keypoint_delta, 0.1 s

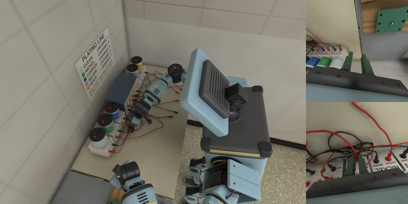R -134 1040 684, -40 91 10, -24 0 -97, 11. L -160 888 286, -35 90 25, -58 0 -82, 26. Base. Camera 1109, 1 77 64, 100 -1 0

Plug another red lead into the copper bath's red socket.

R485519493499500490504500512 L500500500
